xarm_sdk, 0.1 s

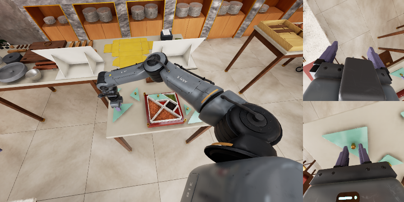R 588 -293 51, -1 0 -100, 56 -83 -1, 32. L 774 227 284, 50 0 -87, 0 -100 0, 94. Base. Head -61 58. Camera 193 -60 777, 25 -46 -85, -88 -48 0
right.set_servo_cartesian([588.1, -292.7, 50.8, -179.6, 0.1, 33.9])
right.set_gripper_position(286)
left.set_servo_cartesian([774.0, 227.1, 284.2, 179.8, -30.0, 0.1])
left.set_gripper_position(850)
base.move(0.0, 0.0, 0.0)
head.move(-61.2, 58.4)

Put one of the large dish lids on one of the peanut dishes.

right.set_servo_cartesian([587.7, -292.8, 34.5, -180.1, 0.2, 33.9])
left.set_servo_cartesian([773.9, 227.1, 284.1, 179.8, -30.0, 0.1])
base.move(0.0, -0.1, 0.0)
